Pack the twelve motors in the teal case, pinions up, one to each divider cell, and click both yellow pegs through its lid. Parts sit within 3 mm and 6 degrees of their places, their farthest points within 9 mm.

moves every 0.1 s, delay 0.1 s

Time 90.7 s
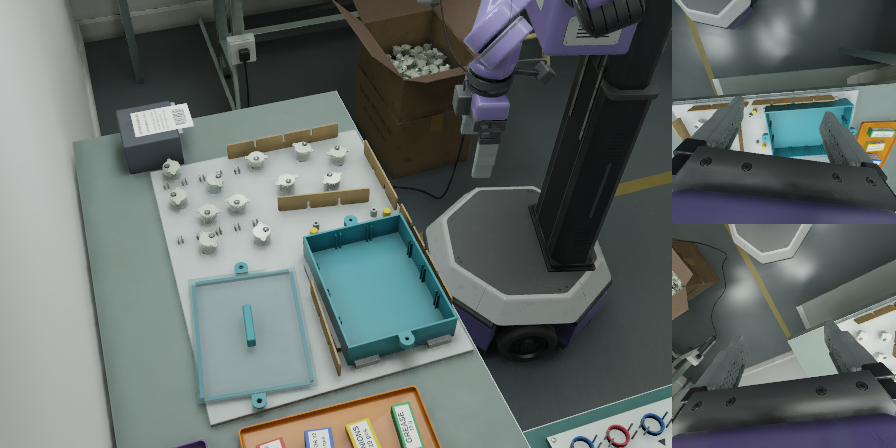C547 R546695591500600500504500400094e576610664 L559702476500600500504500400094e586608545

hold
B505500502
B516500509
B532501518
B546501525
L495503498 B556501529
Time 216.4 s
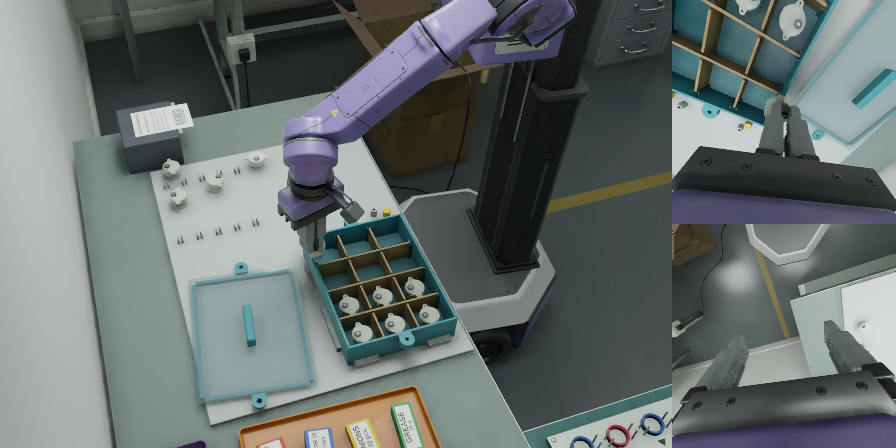C547 R510695598500600500520500402094e529612675 L498736452499600500414499448009e563633477

L521524487500524499500
L509520495500518500500
hold
hold
L500501500
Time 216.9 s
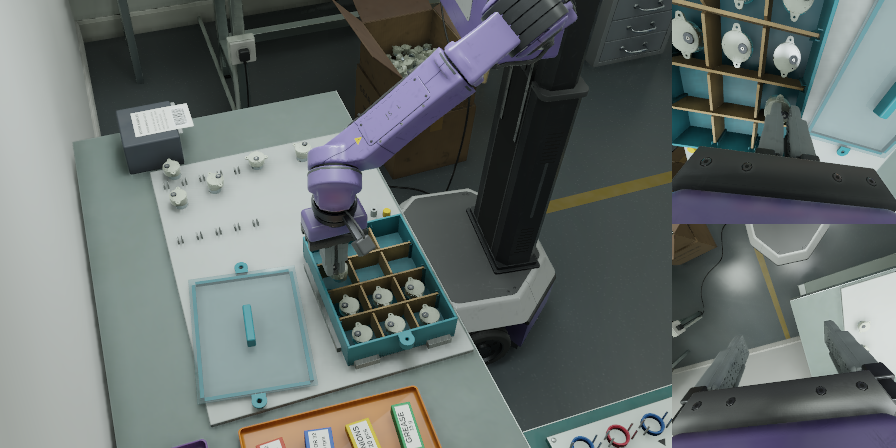C547 R510695598500600500520500402094e529612675 L503743449500600500405500468009e566638472

hold
hold
L500507500
L500514500
L501518500
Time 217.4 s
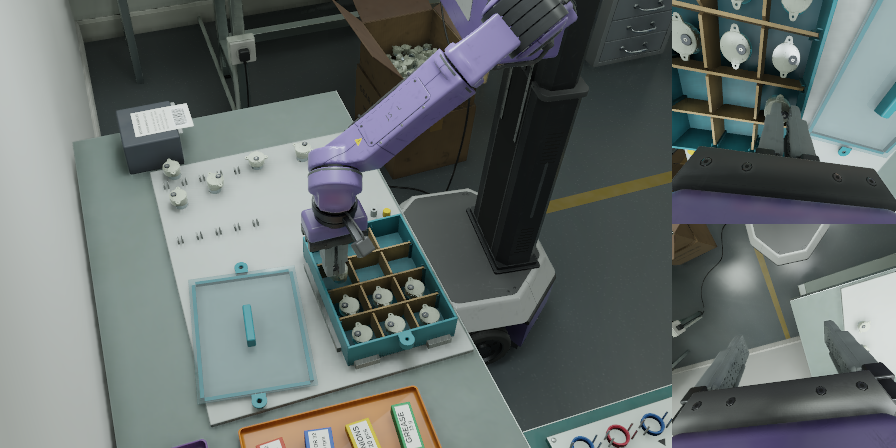C547 R510695598500600500520500402094e529612675 L503745449500600500405500469009e566638472

L500518500
L500514500
L500509501
L500505501
L500502501500500500510
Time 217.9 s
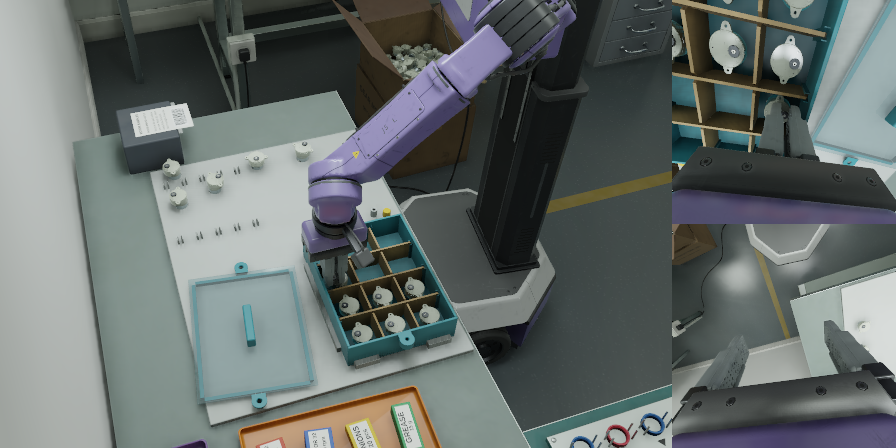C547 R510695598500600500520500402094e529612675 L503750449500600500405500469009e564641472

hold
hold
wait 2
L500495500
L500489500
L500482500
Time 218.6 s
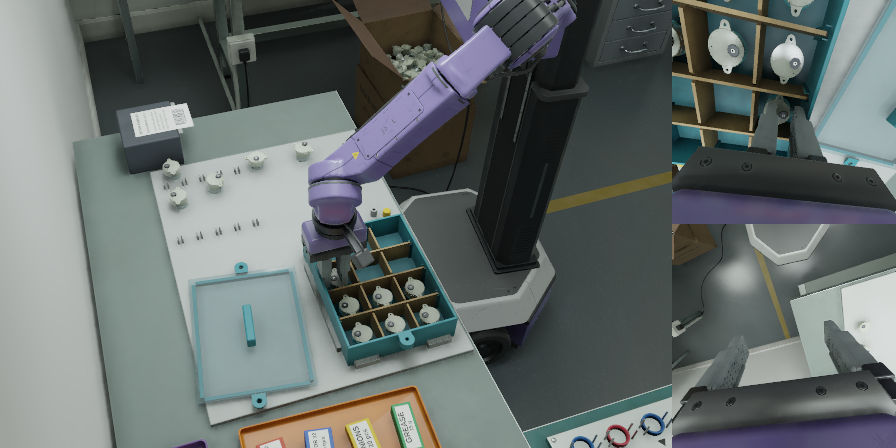C547 R510695598500600500520500402094e529612675 L503749449500600500405500469019e564641472

L500477503
L498476517500505500500
L494478534500510500500
L491485552500514499500e498481513
L489492563500516499500
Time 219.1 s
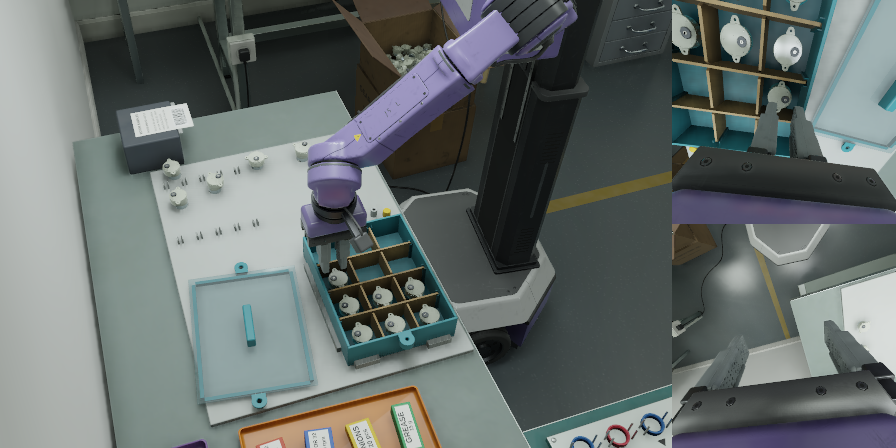C547 R510695598500600500520500402094e529612675 L502741454500600500403500474019e566634474

L489499569500516499500
L488502571500517500503
L489503572500517500500
L488503572500517500500
L488504573501517500500
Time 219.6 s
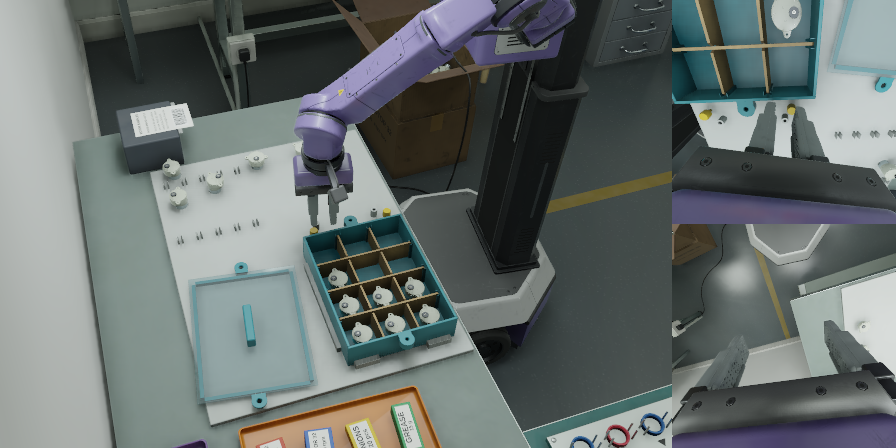C547 R510695598500600500520500402094e529612675 L497741480500600499400500495022e559629482

L488504572501517500500
L488504573501517500500e473496525
L489504572501517500500e472498527
L488503572500516500500e472499529
L488504572500517500500
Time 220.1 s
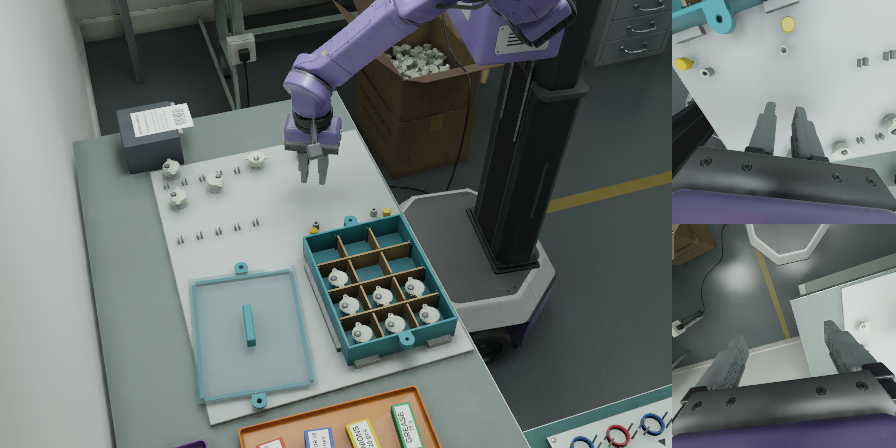C547 R510695598500600500520500402094e529612675 L493742508500600500402501517022e548627493

L488505570500517500500
L489507566501517501500
L492510554501517501500
L494512540501516500500
L497509524501512500500
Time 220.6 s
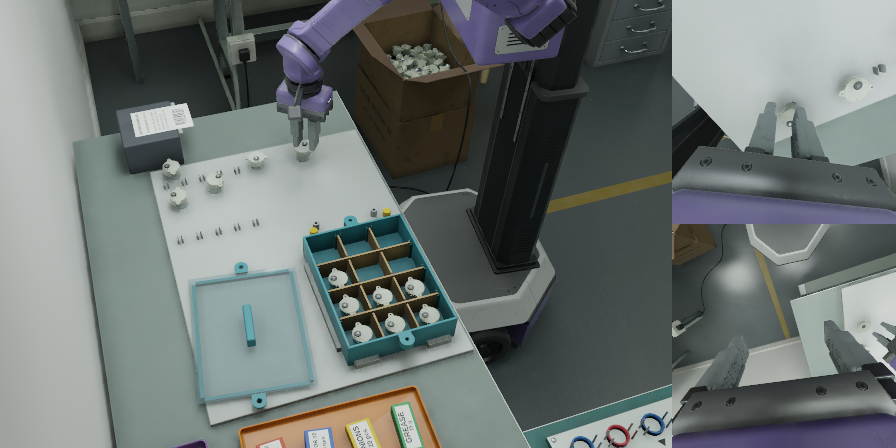C547 R510695598500600500520500402094e529612675 L489745532500600499408500539022e538629504

hold
hold
hold
hold
L500507500
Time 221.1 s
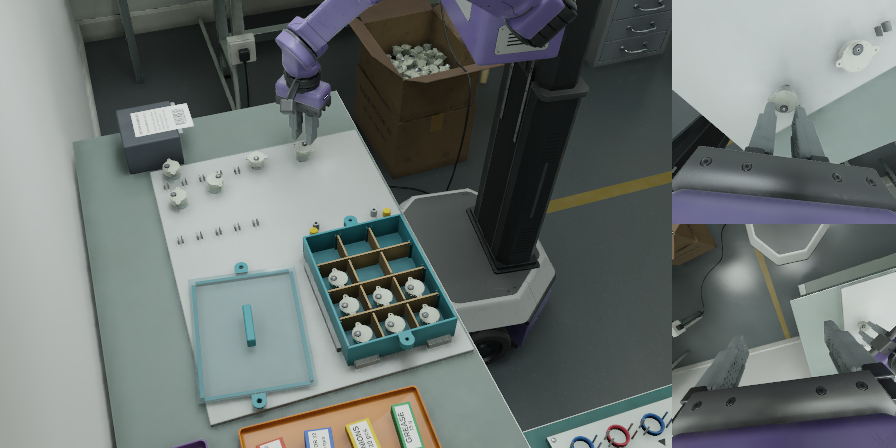C547 R510695598500600500520500402094e529612675 L489747536500600500411500546022e536630505

L499513500
L499515500
L500511500
L500506500
hold
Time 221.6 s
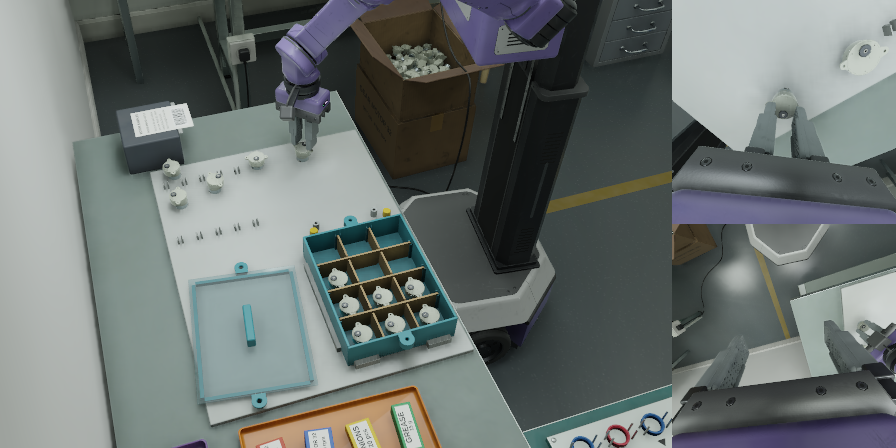C547 R510695598500600500520500402094e529612675 L488751536500600500411500546022e534632506

L500501500
L500501500500500500478
hold
L500500500
hold
L500498500500499500500
L500489500500492500500
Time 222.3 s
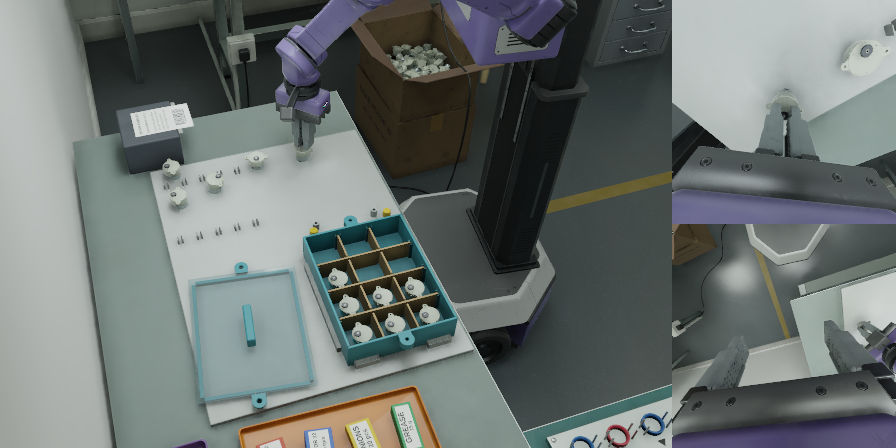C547 R510695598500600500520500402094e529613675 L488751536500600500411500546010e534632506

L501478499500484500500
L502469497500478500500
L504465493500475500500
L506467486500474500500
L508471478500473500500
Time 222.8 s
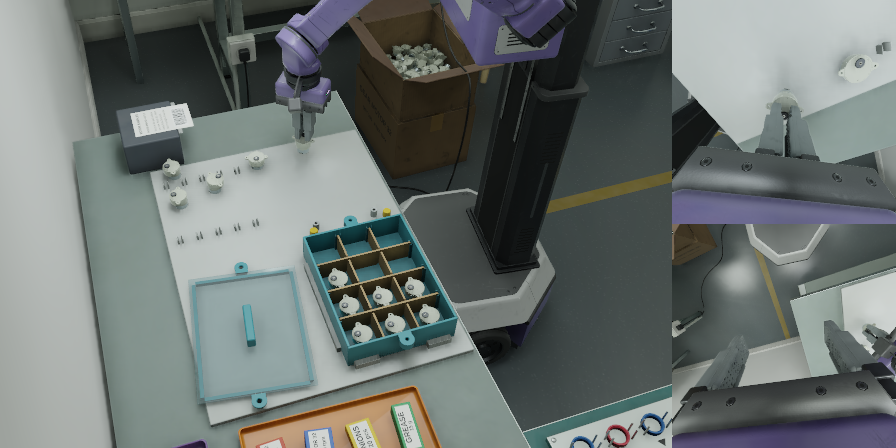C547 R510695598500600500520500402094e529613675 L489742535500600500403500525010e540625507

L510479470500473500500
L512486465500473500500
L513492463500474499500
L514496462500474499500
L514499461500474499500
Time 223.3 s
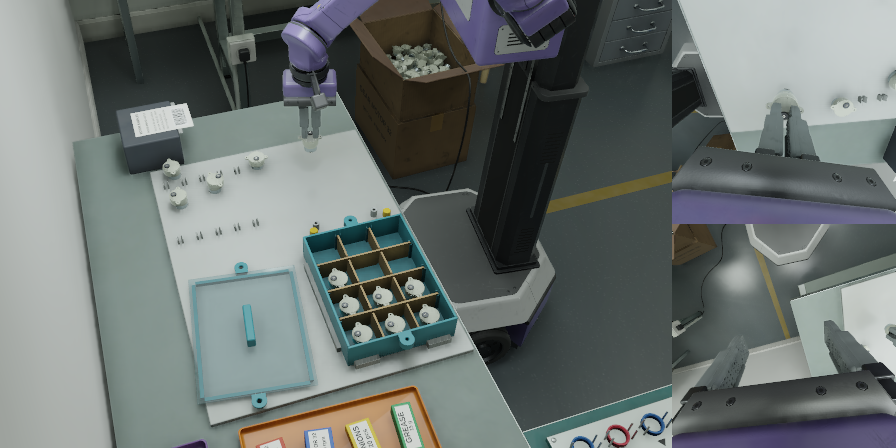C547 R510695598500600500520500402094e529613675 L493735524500600500400500490010e548619503

L514500461499473500500
L514500461499474500500
L514500461499474500500
L514499461500474500500
L513499461500474500500
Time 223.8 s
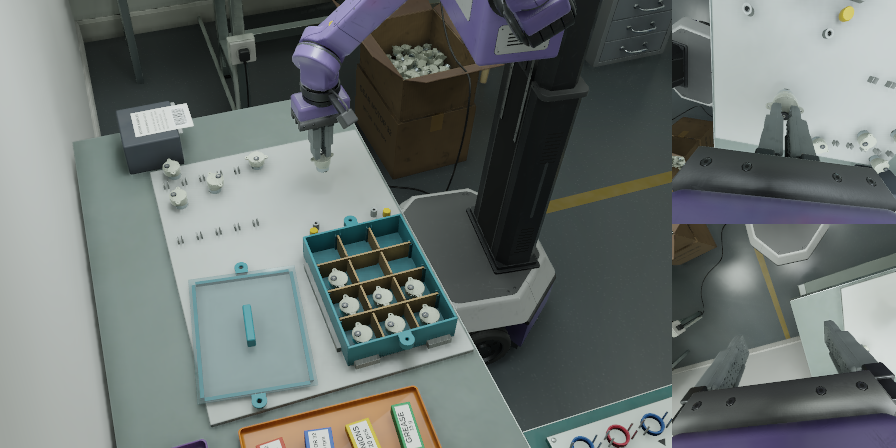C547 R510695598500600500520500402094e529613675 L498735509500600500410500457010e554617500

L513500461500473500500e513498489
L514500461500473500500
L514500461500474500500
L514500461500474500500
L514500461500474499500
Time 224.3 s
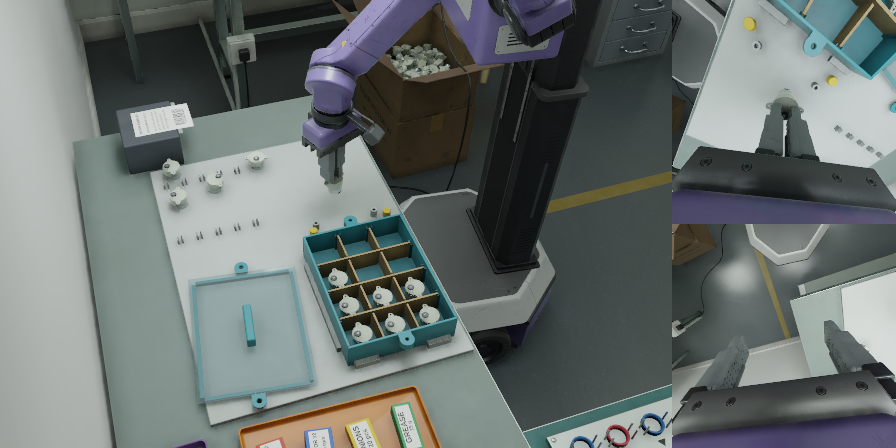C547 R510695598500600500520500402094e529612675 L503735494500600500430500429010e559617496

L514500461499474499500
L514499461499474499500
L514499461499474500500
L514499461500473500500
L514500460500473500500
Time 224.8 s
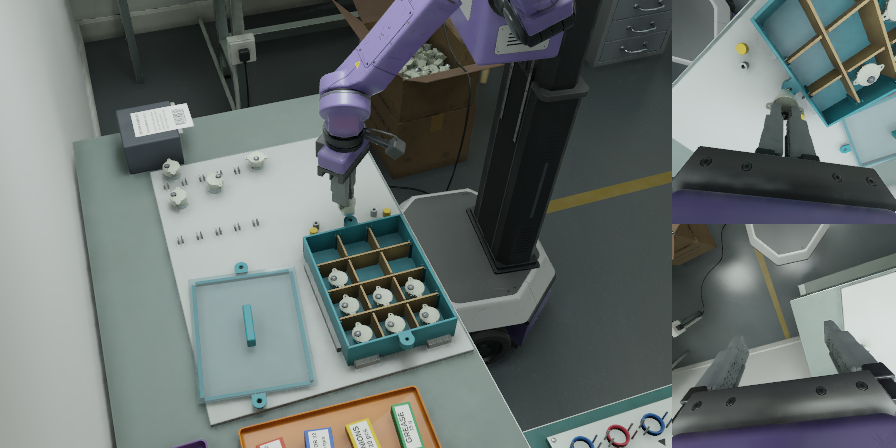C547 R510695598500600500520500402094e529612675 L508735479500600500458500409010e561617494

L514500460500473500500
L514500460500474500500
L514501461499474500500
L514503462499474500500
L513508463499474500500
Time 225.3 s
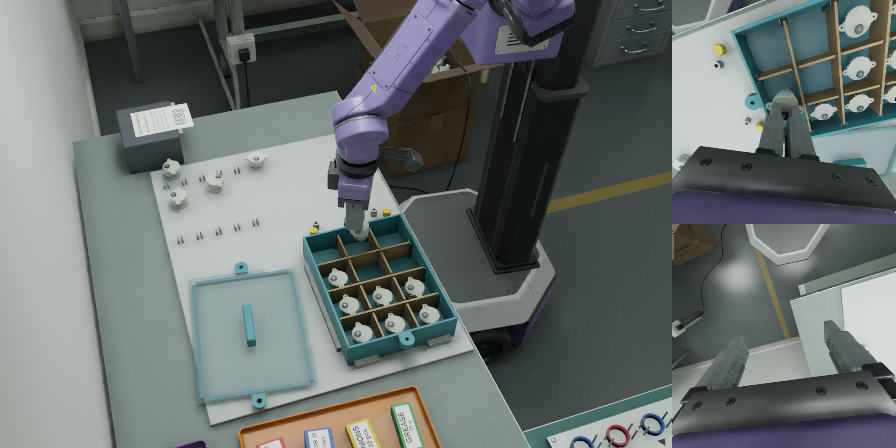C547 R510695598500600500520500402094e529612675 L513735464500600500491500400010e563618491

L512513466500474500500
L509519475500474500500
L506522485500475500500
L502518494500481500500
hold
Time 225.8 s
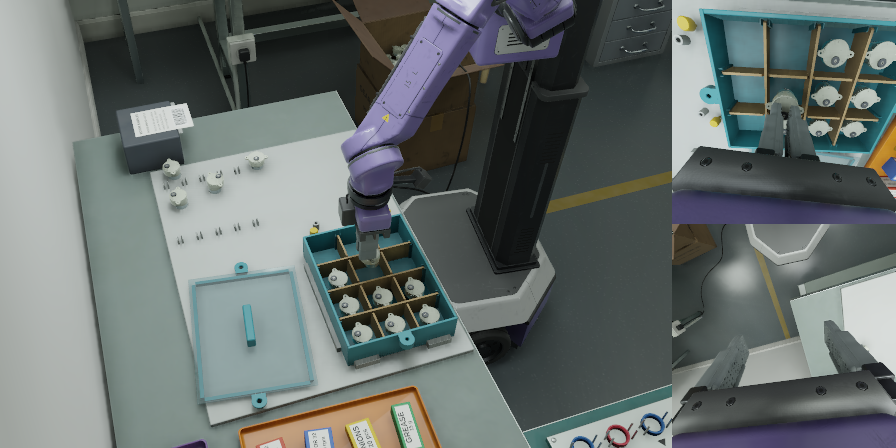C547 R510695598500600500520500402094e529612675 L517741454500600500525500403010e559623487

hold
hold
hold
hold
hold
hold
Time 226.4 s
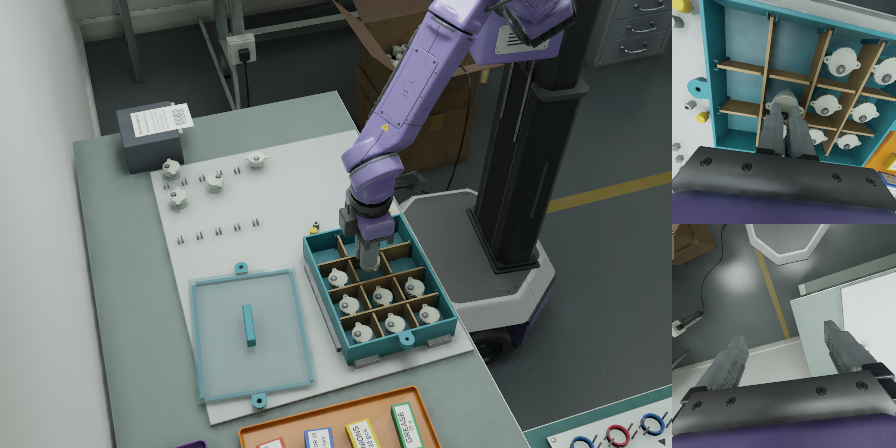C547 R510695598500600500520500402094e529612675 L517743454500600500532500405010e559623487

L500500501
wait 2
L501507501
L501514501
L501518501
L500518500
L500514500
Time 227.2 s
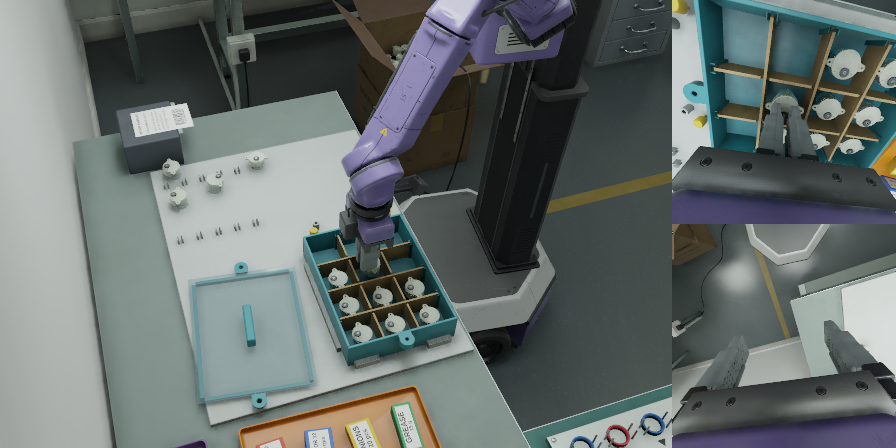C547 R510695598500600500520500402094e529612675 L517747454500600500532500405010e557626486

L500510500
hold
L500502500499500500512
hold
hold
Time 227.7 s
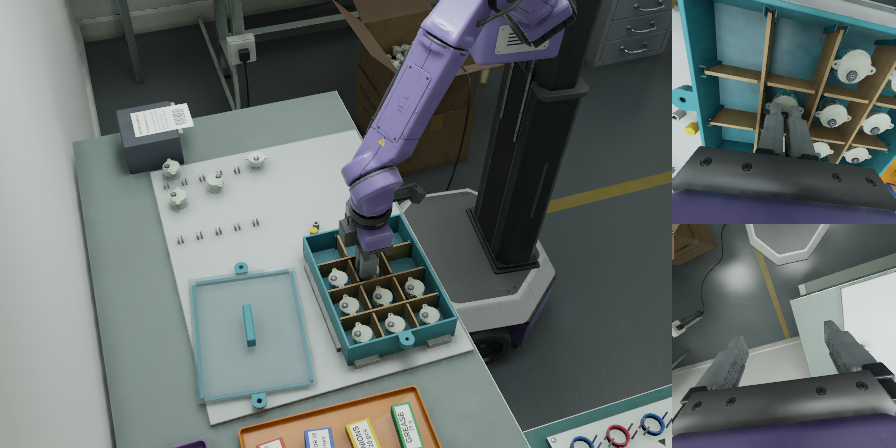C547 R510695598500600500520500402094e529612675 L517750454500600500532500405022e556627486

hold
L501499500
L501491500
L499482503
L490477515500502500500
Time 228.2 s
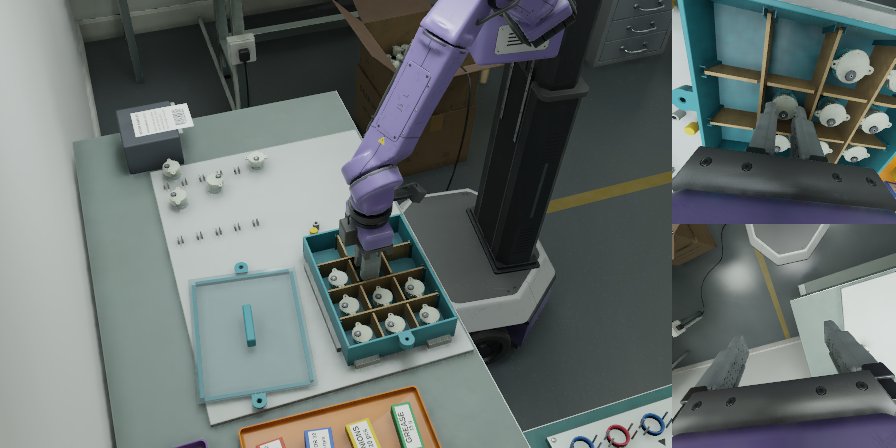C547 R510695598500600500520500402094e529612675 L517747454500600500532500405022e556626486

L479477529500503500500
L468483543500504500500
L462491551500505500500
L459497556501505499500
L458500558501505500500
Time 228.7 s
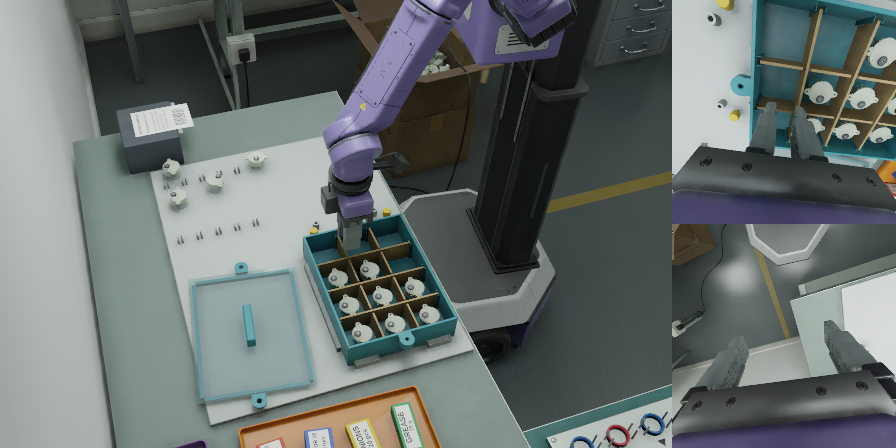C547 R510695598500600500520500402094e529612675 L506742468500600499527499404022e551622496

L458502559501505500500
L457502560500505500500
L457502560500505500500
L457502560500505500500
L457502559501505500500
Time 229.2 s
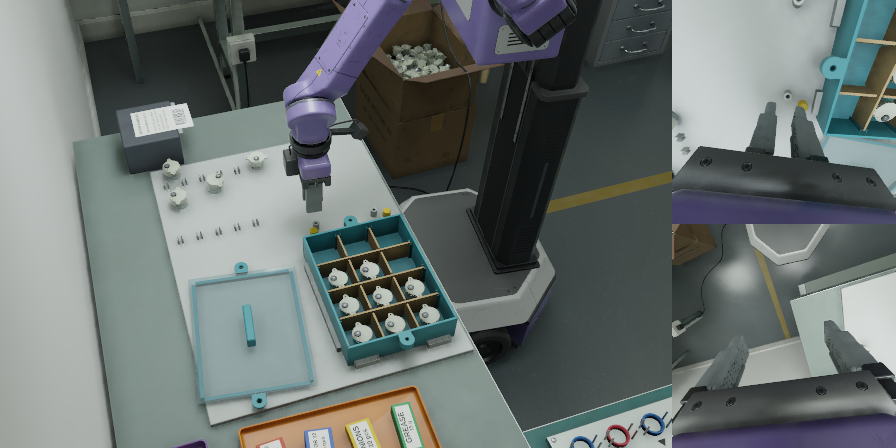C547 R510695598500600500520500402094e529612675 L490743491500600499521499402022e541623508

L458502560501505500500
L457502559501505501500
L457502560500505501500
L458503558500505501500
L461505555500505500500
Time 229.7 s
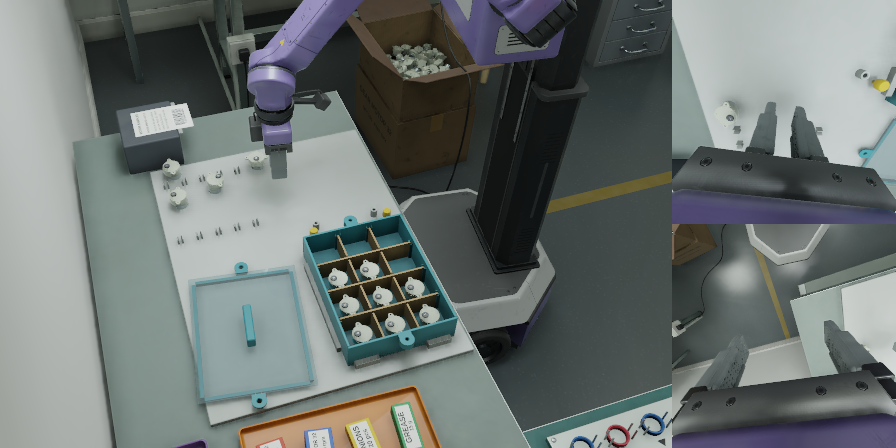C547 R510695598500600500520500402094e529612675 L474743513500600499514499401022e532629521

L469508544501505500500
L477511533501505500500
L486509519
L493506510
L497502504500501501500
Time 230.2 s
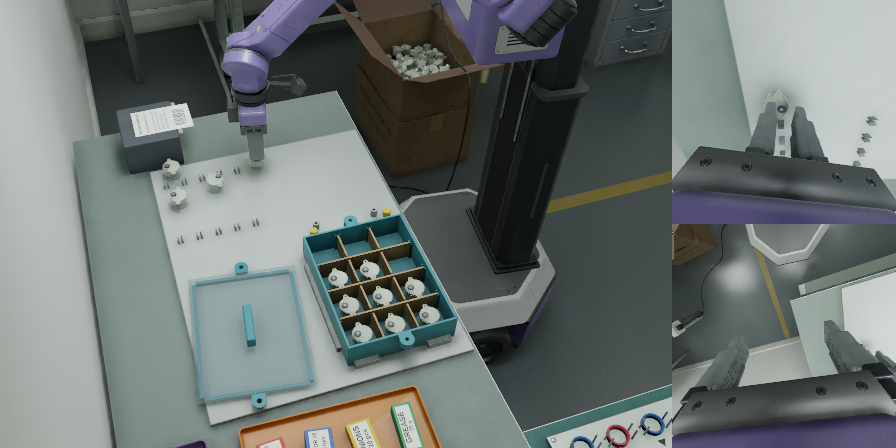C547 R510695598500600500520500402094e529612675 L465747525501600500509500400022e527635527

hold
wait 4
L501500499
hold
hold
hold
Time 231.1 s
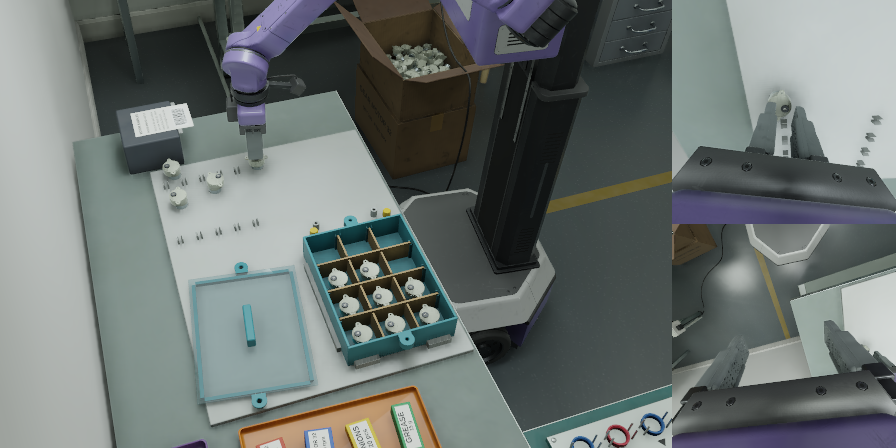C547 R510695598500600500520500402094e529612675 L465747526500600500508500400022e527635527

hold
L500506500
L500512500
L500514500
L500511499
L500507500
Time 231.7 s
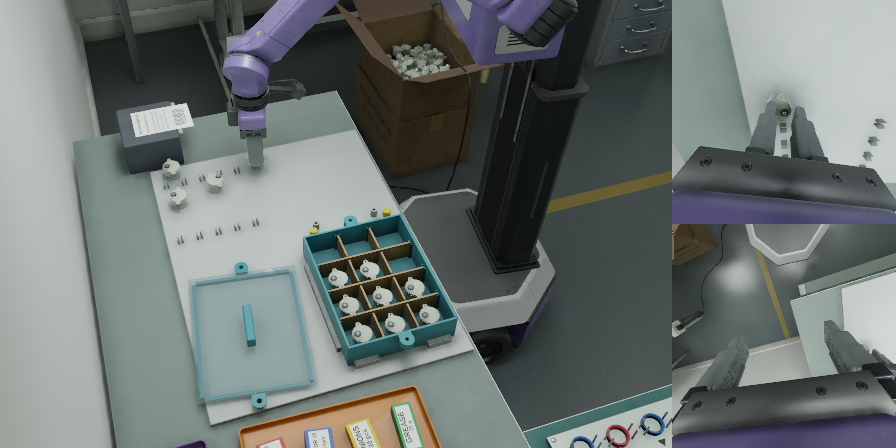C547 R510695598500600500520500402094e529612675 L465750526500600500508500400022e526637527

L500503500
hold
L500500500500500500478
hold
hold
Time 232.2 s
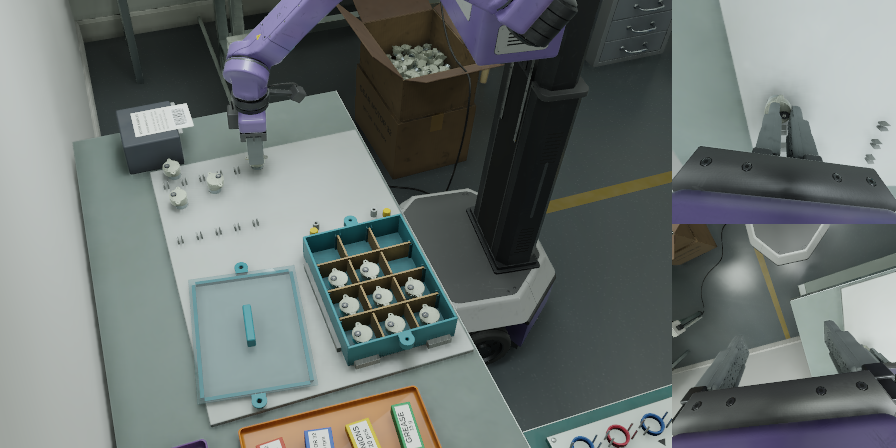C547 R510695598500600500520500402094e529612675 L465751525500600500508500400009e525638527

hold
L500498500500501500500
L500489500500508500500
L501478499500515500500
L507463493500520500500
L515456485500522500500
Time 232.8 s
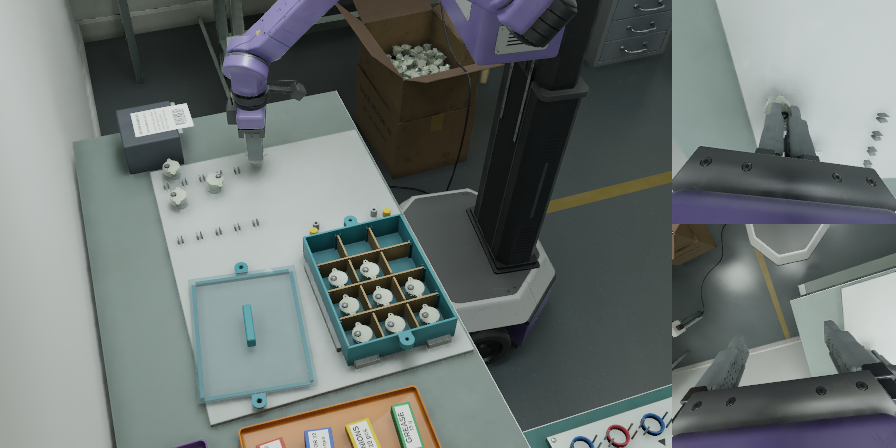C547 R510695598500600500520500402094e529612675 L465746525500600500497500400009e527634526

L528460472500523500500
L539471461500523499500
L548484453500523499500
L552493449500523499500
L554498447500523499500e538483455
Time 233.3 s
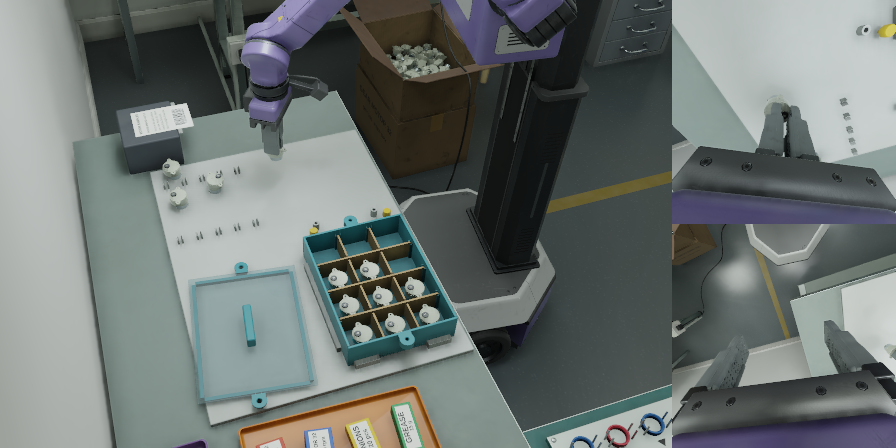C547 R510695598500600500520500402094e529612675 L479735511500600500468500405009e540622514

L554500447500523500500
L554500447500523500500
L554500447500523500500
L554500447500522499500
L554501447500522499500
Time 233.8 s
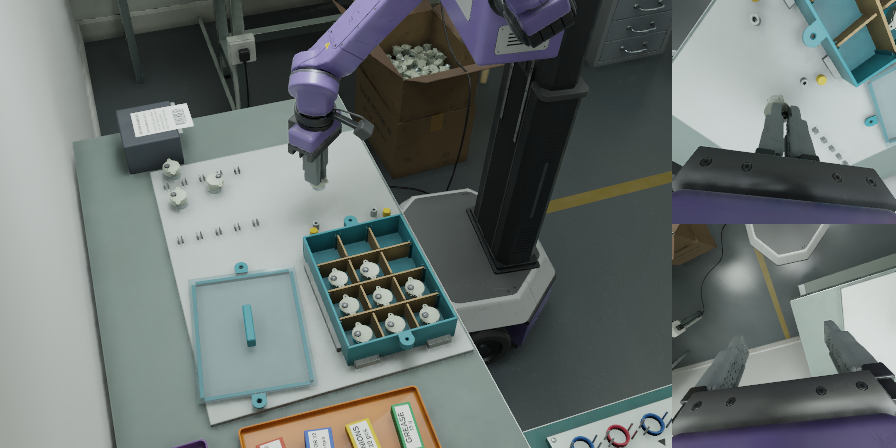C547 R510695598500600500520500402094e529613675 L499735491499600500441500419009e556618497

L554501447500522499500
L555501446499523499500
L555501446499523499500
L554502447499523499500e550506476
L551507450500523500500e539506482
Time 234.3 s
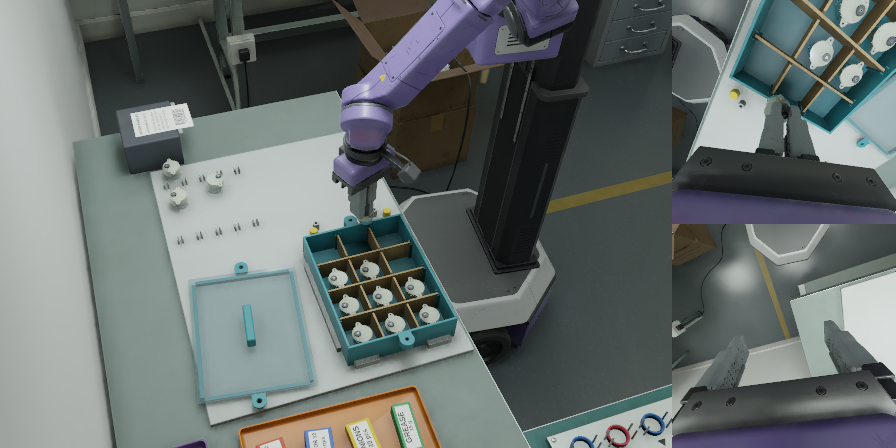C547 R510695598500600500520500402094e529613675 L519735470500600500420500440009e575619485

L545513456500523500500e525506488
L533520469500522499500e507507491
L519524481499521499500e494508493
L508519492499516499500e490507495
L503512497e492504497
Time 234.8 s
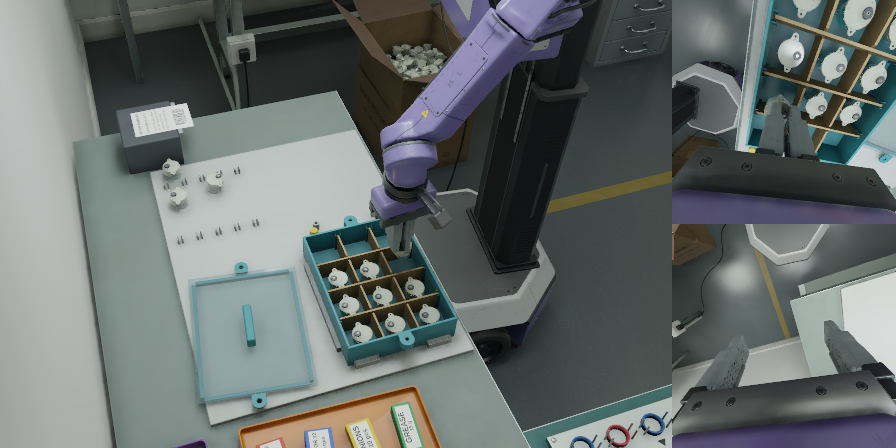C547 R510695598500600500520500402094e529612675 L530742459500600500406500465009e579622480

hold
hold
hold
L500500500
L499501500
L500507500
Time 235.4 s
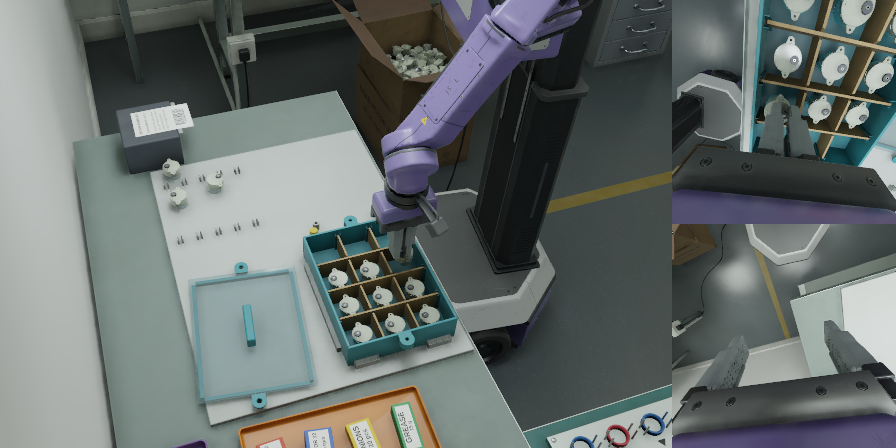C547 R510695598500600500520500402094e529612675 L531743459500600500405500469009e578622480

L501514500
L501518500
L500518500
L500514500
L500509500
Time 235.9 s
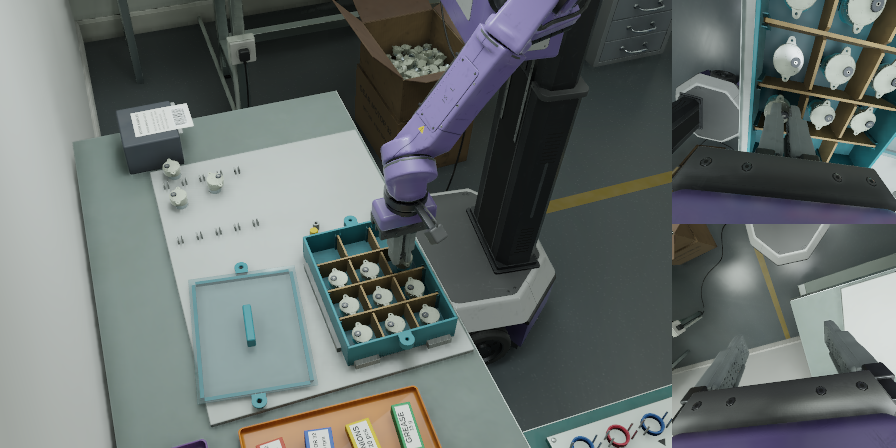C547 R510695598500600500520500402094e529612675 L531748459500600500405500469009e575625478

hold
L500502500500500501510
hold
hold
hold
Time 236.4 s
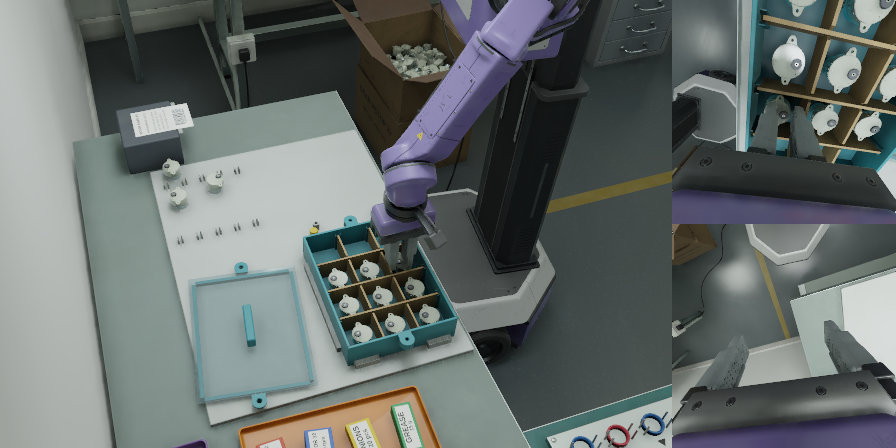C547 R510695598500600500520500402094e529612675 L531750459500600500405500469019e575626477

L500499500
L500495500
L500489500
L500482500
L498477502500501500500e505486512
L484476511500507500500e495486515
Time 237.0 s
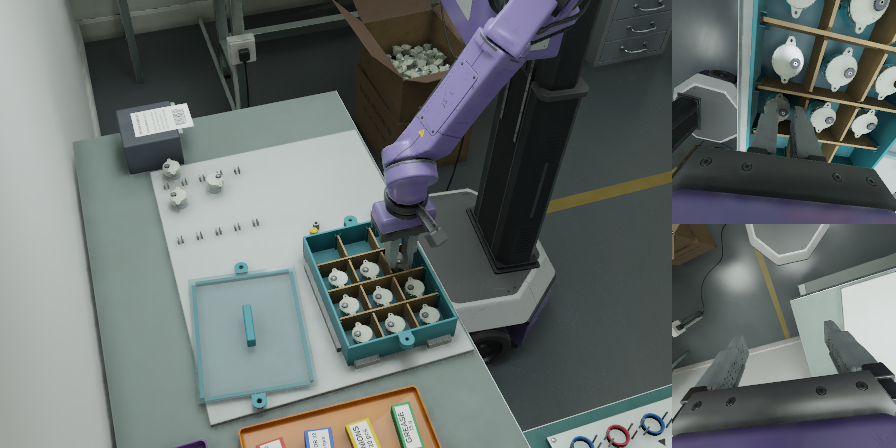C547 R510695598500600500520500402094e529612675 L531747458499600500405500469019e577623479

L467478522500515500500
L450486532500521499500
L440493539500525499500
L435500542500526500500
L432502544500526500503
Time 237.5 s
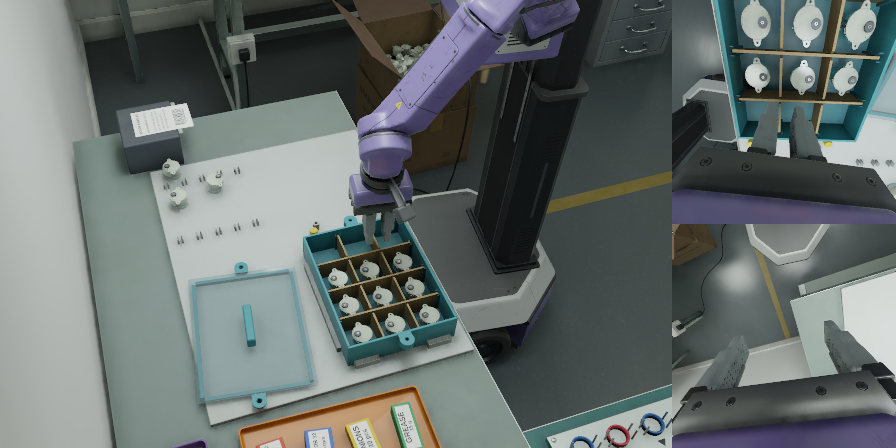C547 R510695598500600500520500402094e529612675 L516740468500600500401500489019e567622484

L432503544500526501500
L432503545501526501500
L432503545501526501500
L431504545501526501500
L431504545500526501500
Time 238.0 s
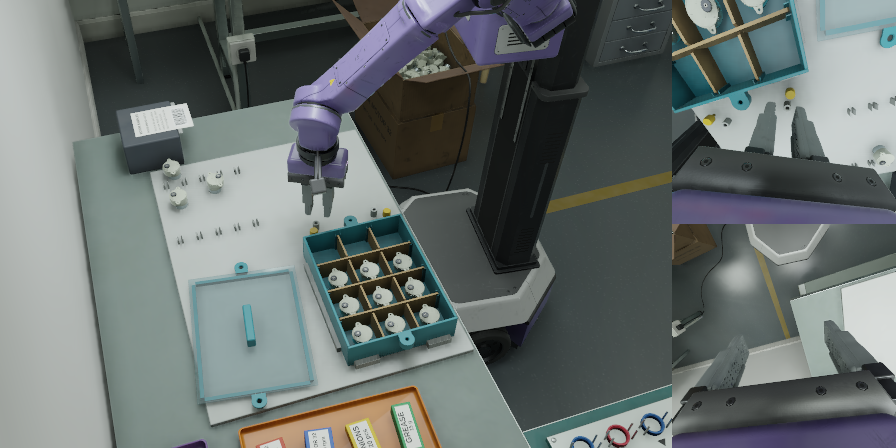C547 R510695598500600500520500402094e529612675 L491741484500600500403501523022e550630488

L431504545500526501500
L431503545500526501500
L432504544501526501500
L433505543501526501500
L436506541501526501500
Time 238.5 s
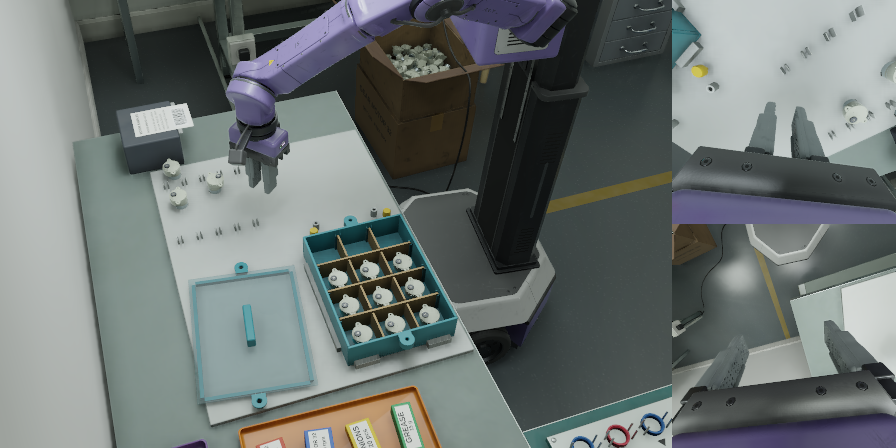C547 R510695598500600500520500402094e529612675 L465743501500600500416501555022e533642497

L447510534500526501500
L460512526500525501500
L476511516500519501500
hold
hold
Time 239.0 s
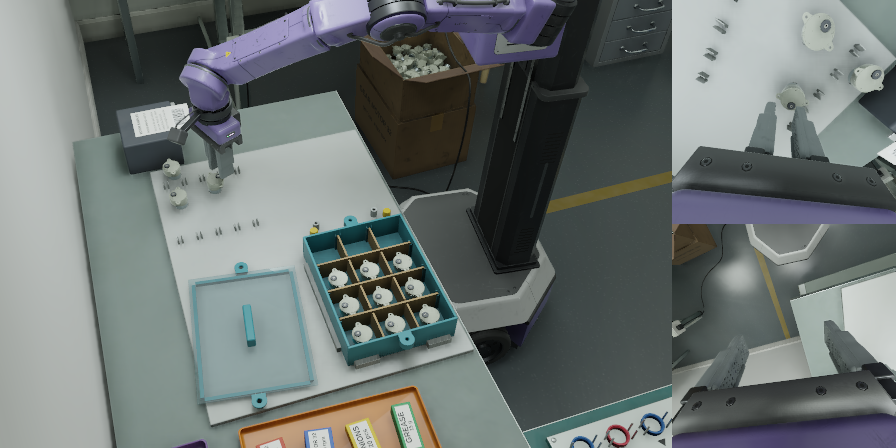C547 R510695598500600500520500402094e529612675 L449746513500600500437500578022e524655506

hold
hold
hold
hold
L499506499
L499512499
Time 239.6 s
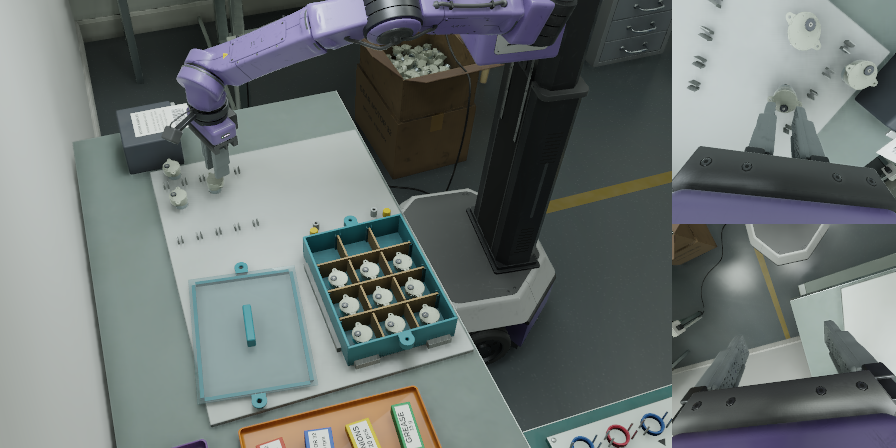C547 R510695598500600500520500402094e529612675 L448747513500600500439500579022e524656506

L499513500
L500511500
hold
hold
hold
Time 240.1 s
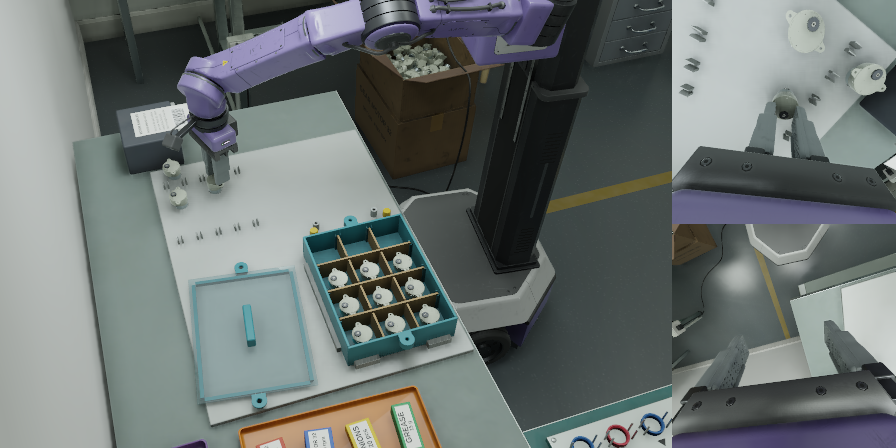C547 R510695598500600500520500402094e529612675 L448751513500600500439500579022e523658506

L500500500500500500478
hold
hold
hold
L500498500500499500500
L500489500500492500500
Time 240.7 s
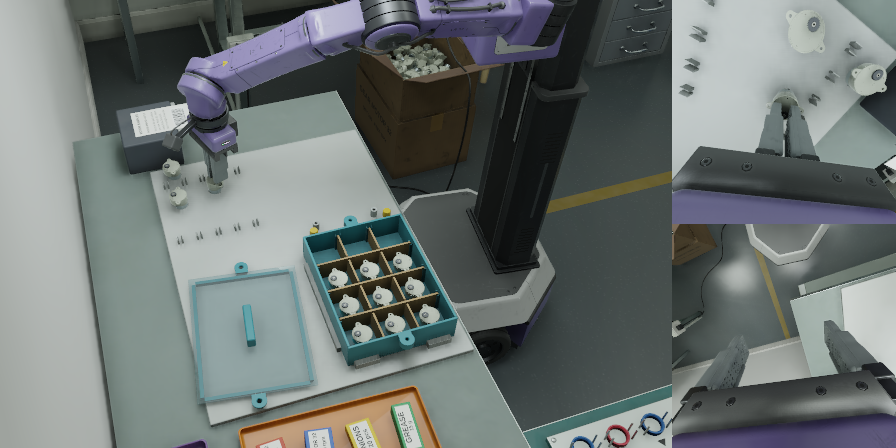C547 R510695598500600500520500402094e529612675 L448751513500600500439500579010e523659507

L500479500500484500500
L501472499500478500500
L503470498500475500500
L506472495500474500500
L509475491500473499500
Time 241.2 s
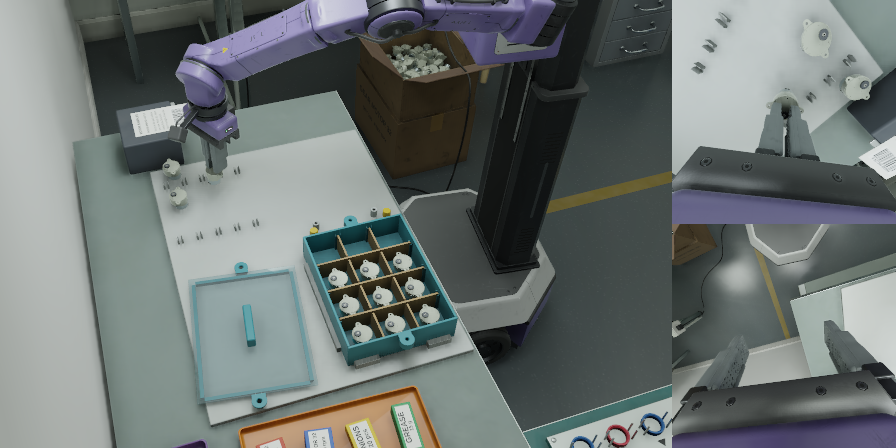C547 R510695598500600500520500402094e529612675 L448742512499600500421499561010e525652507

L514479487500473499500
L517483484500473499500
L519488483500473500500
L520492481500473500500
L520495481500474500500
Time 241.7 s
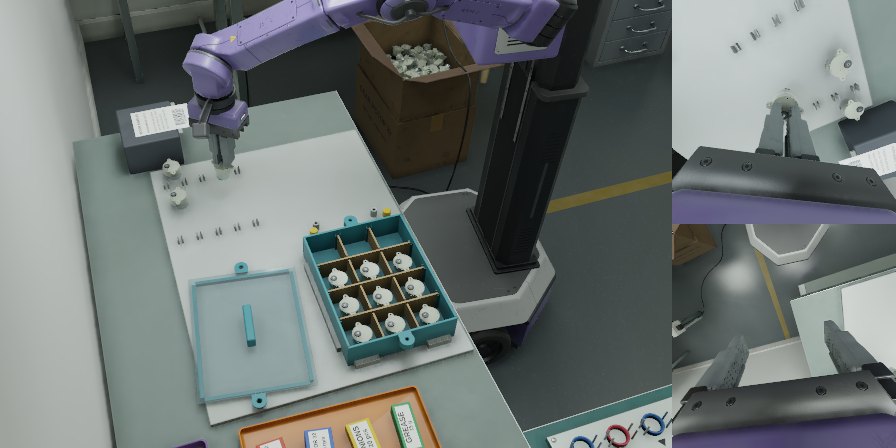C547 R510695598500600500520500402094e529612675 L454736506500600500405500530010e529643504

L521497480500474499500
L521498480500474499500
L521499479500473500500
L521500480500473500500
L521499480500473500500
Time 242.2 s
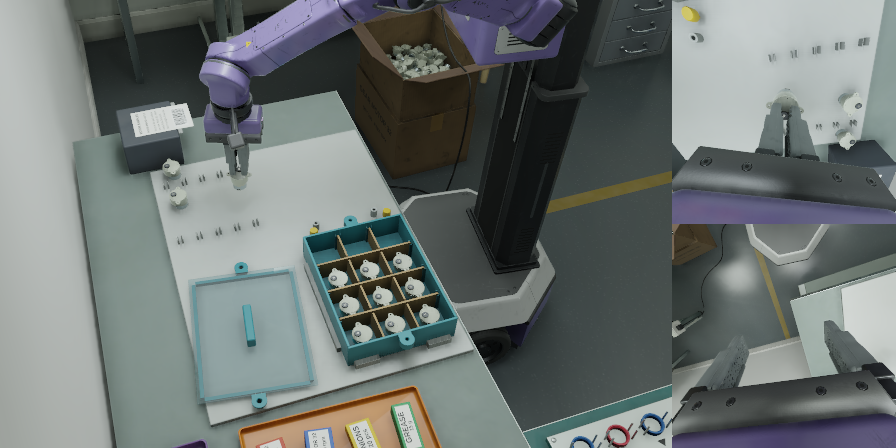C547 R510695598500600500520500402094e529612675 L462735498500600500400500492010e534637501

L522500480500474500500
L522500479500474499500
L521500480500474500500
L521500480500474499500
L521499480500473500500
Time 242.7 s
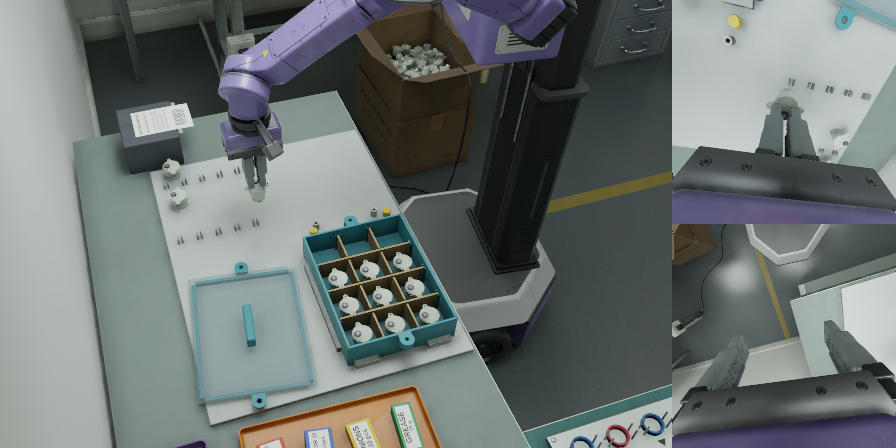C547 R510695598500600500520500402094e529612675 L470735490500600500409500459010e538632500

L521499480500473500500
L521499480500473500500
L521500480500474499500
L521500480500474499500
L521500480500474499500
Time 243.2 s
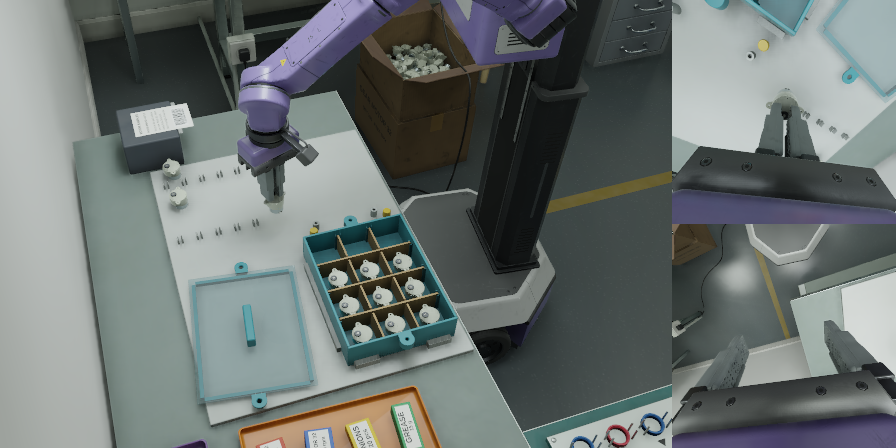C547 R510695598500600500520500402094e529612675 L478735483500600500429500430010e542628499

L521499479499474500500
L522500480499473500500
L521499480499473500500
L522500480500473500500
L521500480500474500500
